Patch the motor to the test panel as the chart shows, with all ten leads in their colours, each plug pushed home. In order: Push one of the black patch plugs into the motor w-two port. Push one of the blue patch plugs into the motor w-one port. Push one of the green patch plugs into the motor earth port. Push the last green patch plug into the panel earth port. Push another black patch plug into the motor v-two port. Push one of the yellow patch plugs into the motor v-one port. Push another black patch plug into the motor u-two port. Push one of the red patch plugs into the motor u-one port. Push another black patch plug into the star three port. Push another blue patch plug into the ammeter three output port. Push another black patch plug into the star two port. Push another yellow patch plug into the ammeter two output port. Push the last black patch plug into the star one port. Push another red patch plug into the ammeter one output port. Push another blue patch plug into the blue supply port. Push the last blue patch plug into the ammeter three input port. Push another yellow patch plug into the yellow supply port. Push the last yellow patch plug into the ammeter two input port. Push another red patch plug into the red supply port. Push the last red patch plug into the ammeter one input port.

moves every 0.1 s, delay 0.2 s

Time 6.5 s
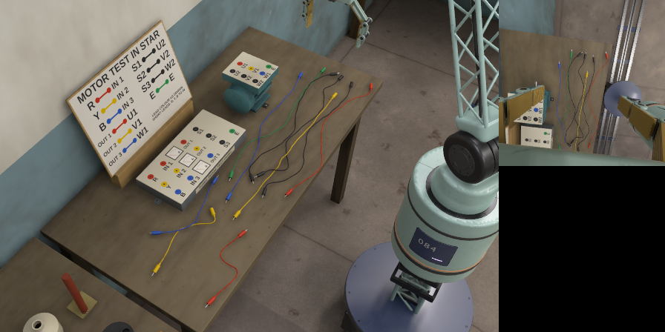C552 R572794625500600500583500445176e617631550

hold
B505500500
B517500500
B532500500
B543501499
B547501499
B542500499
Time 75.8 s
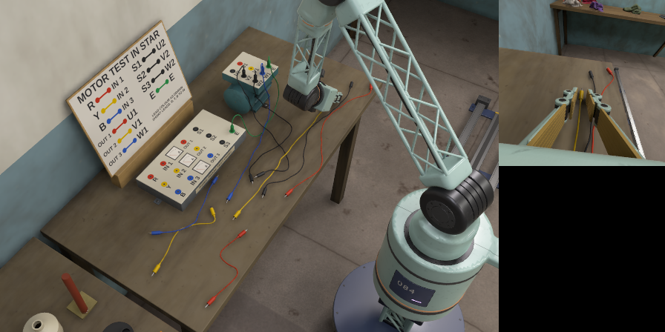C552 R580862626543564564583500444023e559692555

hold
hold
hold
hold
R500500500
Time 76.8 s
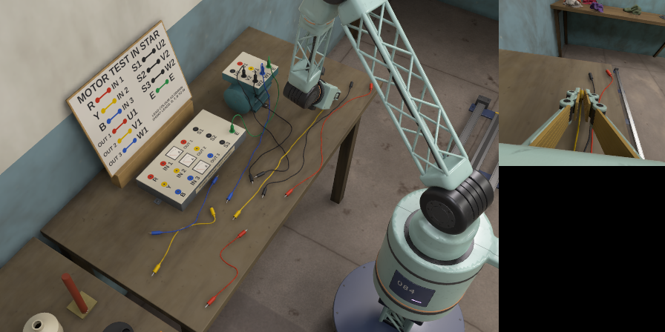C552 R579857626542565563583500445010e562687551

R476458500489498507500
R476462500488498508500
R479469501488497508500
R483473502488497508500
R484474502488497508500
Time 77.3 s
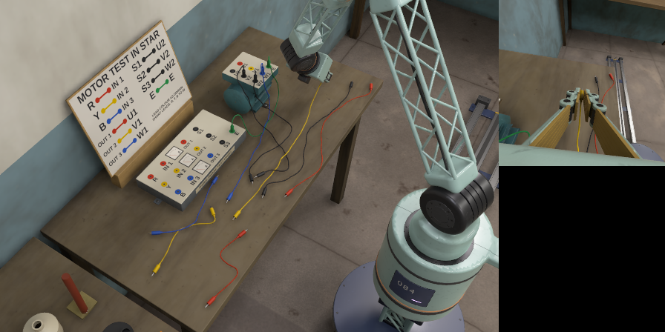C552 R567836625532580550585499447010e580667535

R484475502488497508500
R484476503487498508500
R484476503487498508500
R483476503487497508500
R482475503486497508500
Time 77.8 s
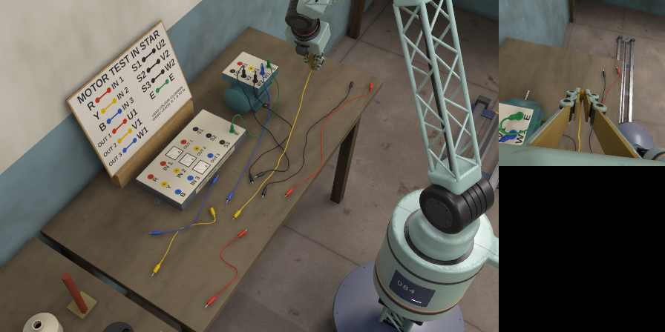C552 R558822626519593532587499451010e592660531

R481474504485497508500
R476472504482497509500
R469469505478497511500
R462473506475496512500
R457481506475495512500
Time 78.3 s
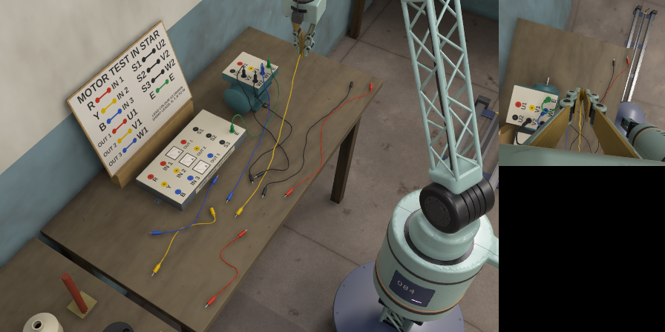C552 R546806628503600504590499457010e596662537

R457491506476496511500
R459497505477496510500
R460503505478497510500
R461507503480498509500
R461512503481498509500
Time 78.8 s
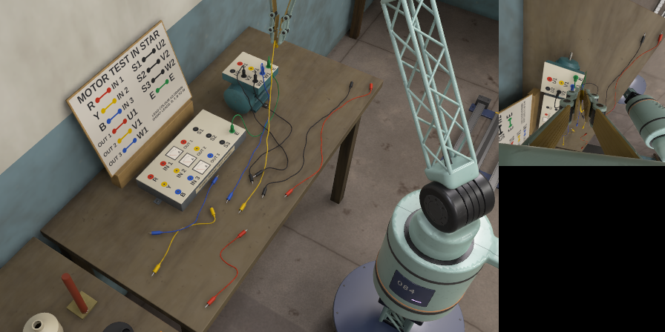C552 R523799631488592464594498465010e586683564

R466522502483498507500
R473534503486499506500
R484536501490500505500
R494532501494500503500
R500523500
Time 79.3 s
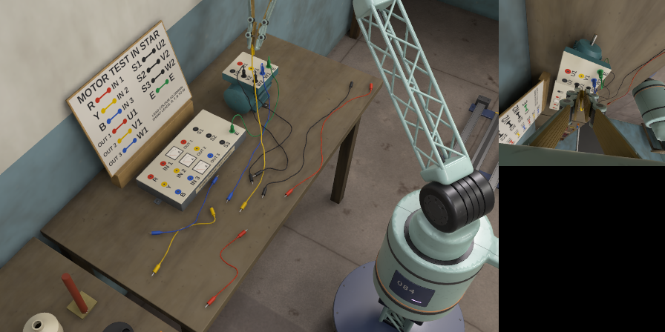C552 R507811633482578440595499470010e576710584

R501515501
R501507500
hold
R500500500500500500500
R500500500
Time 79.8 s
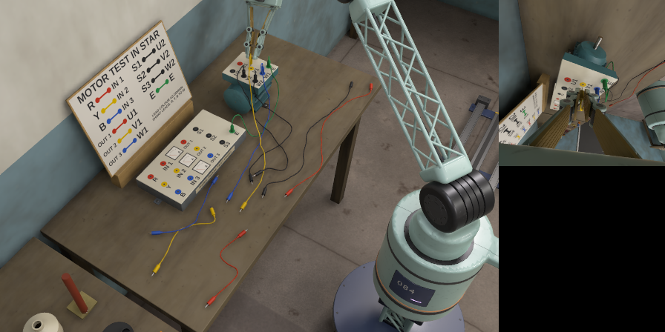C552 R506818633480577439595500469010e575714586

hold
hold
hold
R501504501499500500500
R501508501
R501509501
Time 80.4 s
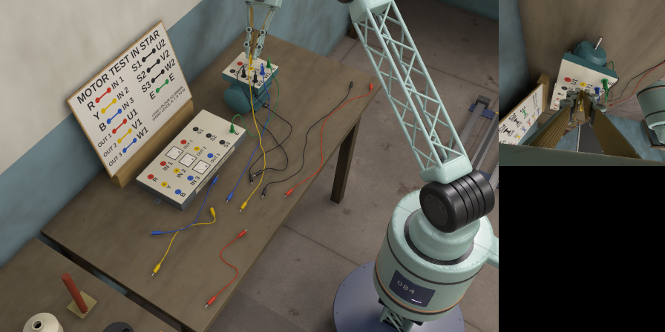C552 R506818633480576439595500469010e575714587

R500507500
R500508500500500499500
R500510500
R500512500
R500514500
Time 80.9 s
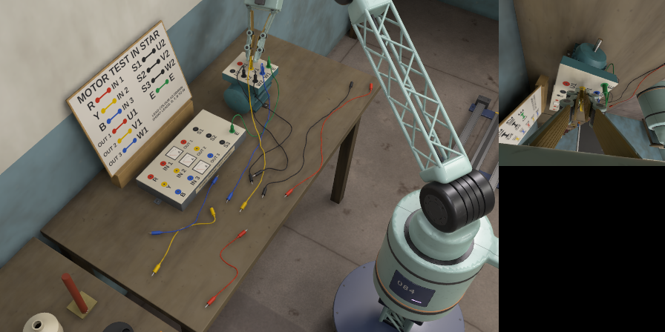C552 R507822633481576438595499469010e575717588

R500517499
R500519499
hold
R500515499
R500507499
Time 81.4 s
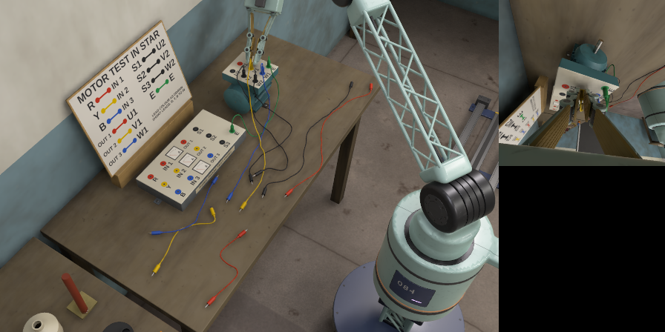C552 R507824633479574436595500469010e575719590

R500499499
R500498499
R500498500
hold
hold
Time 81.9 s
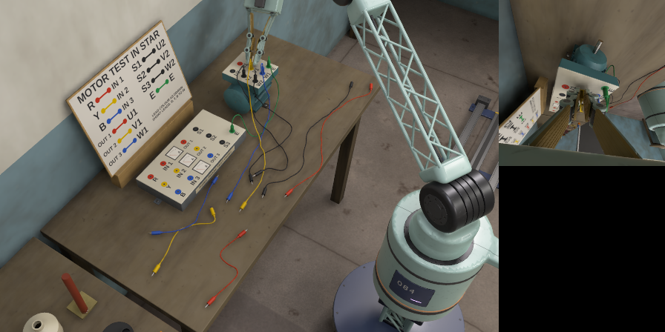C552 R507824633481576439595499469010e574716588

R501498500500500501514
hold
hold
hold
hold
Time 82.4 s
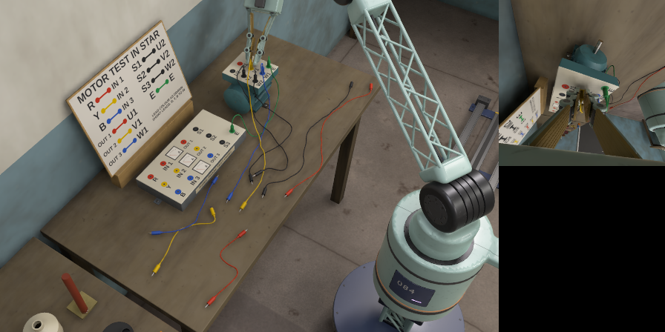C552 R507824633480576438595500469022e575716588

hold
R500498502
R501493506
R503485512
R505478516500500499500
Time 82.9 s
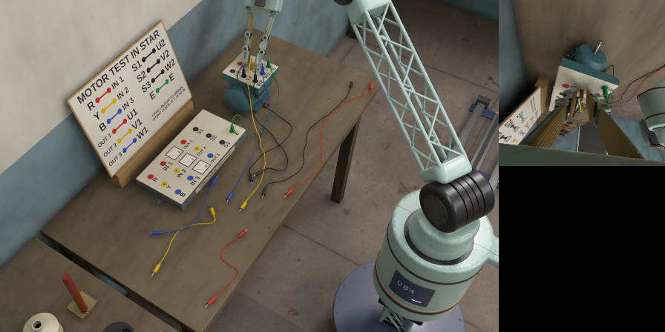C552 R507822634480576438595500469024e575717588

R508475515502501498500
R512476509504501495500
R520479504508502491500
R527487502512503487500
R532491500515504482500
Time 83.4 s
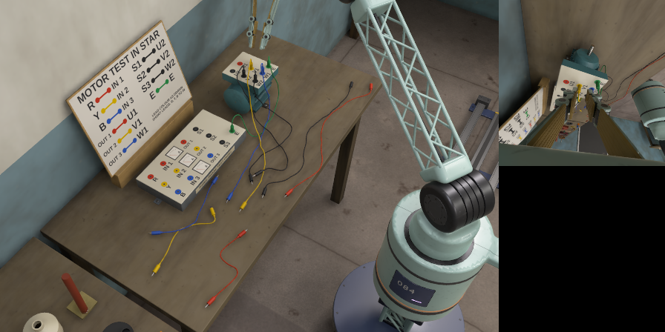C552 R513810640485581444594494467024e578712586

R533494500518506477500
R532495499521506473500
R532495499525505470500
R529499499527503470500
R528502497527501470500
